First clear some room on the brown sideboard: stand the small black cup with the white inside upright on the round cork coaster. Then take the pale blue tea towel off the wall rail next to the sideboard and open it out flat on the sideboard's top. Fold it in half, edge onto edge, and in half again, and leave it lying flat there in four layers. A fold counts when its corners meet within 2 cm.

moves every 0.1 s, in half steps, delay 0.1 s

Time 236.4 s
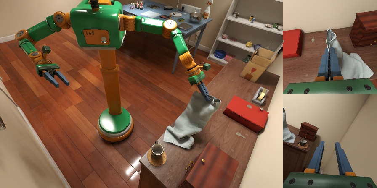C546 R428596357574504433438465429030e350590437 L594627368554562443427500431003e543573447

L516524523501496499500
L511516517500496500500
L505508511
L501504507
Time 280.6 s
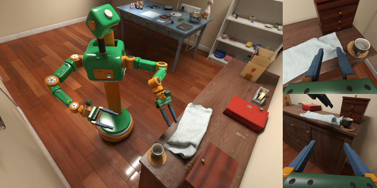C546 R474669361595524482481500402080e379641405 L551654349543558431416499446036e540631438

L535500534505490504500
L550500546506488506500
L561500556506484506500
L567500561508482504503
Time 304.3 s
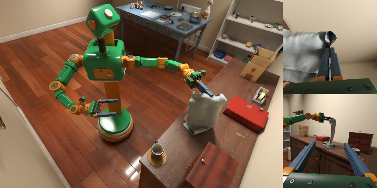C546 R476647371598479499499500400080e381653407 L587612359535496406500400504003e544633458

L497498502
L497496502
L499490503498496501500
L504482502498492501500
L513468501497486499500
L520456501497478499500
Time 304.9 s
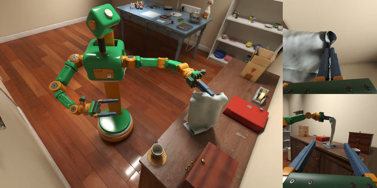C546 R476647371598479499499500400080e381653407 L588610359538496408500400504003e544633457

L524446503497474499500
L527440508496472501500
L524440518496474501500
L519442526497476499500
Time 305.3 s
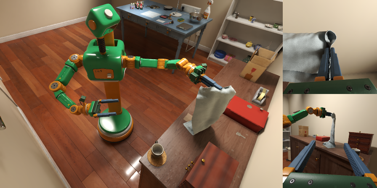C546 R476647371598479499499500400080e381653407 L594599359554495416500400506003e543630449

L513444534497480499500
L507446543499482498500e494478494
L506446549499484498500
L507448553499486498500
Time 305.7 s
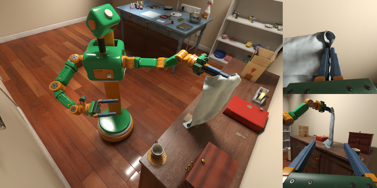C546 R476647371598479499499500400080e381653407 L597587366567494426499400507003e541626444

L505458559500488500500
L503468565500488500500
L500480577502492499500
L499490585502496499500
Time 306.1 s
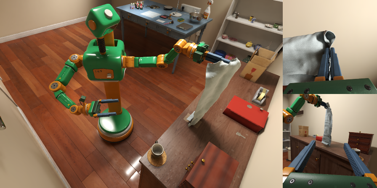C546 R476647371598479499499500400080e381653407 L599577379574495433498400506003e541623446

L496494589503496501500
L496496589
L496496589503498501500
L498498588504496502500
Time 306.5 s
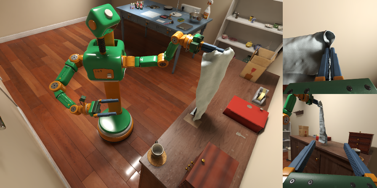C546 R477647371598479499499500400080e381653407 L599576399575496434498400505003e543626454

L496498589504496502500
L496496589504496499500
L499500582
L499508570503498501500
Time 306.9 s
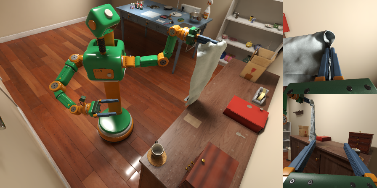C546 R476647371598479499499500400080e381653407 L599576418577498436499400501003e544627458

L497516557
L497522545
L497526538
L496530534
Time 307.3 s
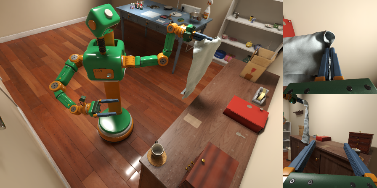C546 R476647371598479499499500400080e381653407 L598579431577499436499400501003e544629461

L496530534
L496528534e499526513
Re500504500 L497526531500500500500e498522508
R498498501 L496524527
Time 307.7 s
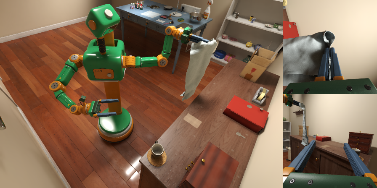C546 R476647371598480499499500400080e381653407 L598586438577499436499400500003e544635466

L496518519
L497510514
L497504509
hold
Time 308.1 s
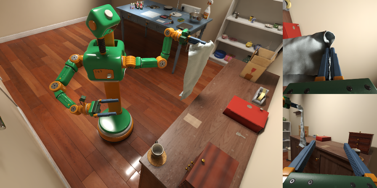C546 R477647371598479499499500400080e381653407 L598590443577499437499400500003e543639468

hold
L498498501
hold
hold
